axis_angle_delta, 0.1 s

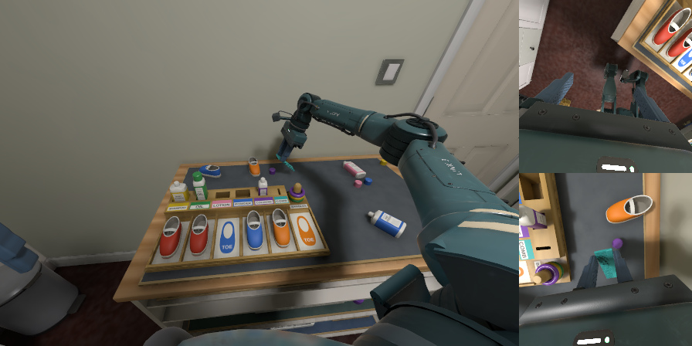R 605 -367 119, 18 31 -93, 97 -22 11, 29. L 330 237 252, 0 0 -100, 0 -100 0, 110. Base. Camera 109 -37 461, 73 -35 -59, -43 -90 0

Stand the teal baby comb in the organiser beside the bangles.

right position: -3.0 1.9 2.7; rotation: 0.98 -0.16 -0.12 16.7; gripper: 2.2
left position: 0.0 0.0 0.0
base: 0.0 0.0 0.0
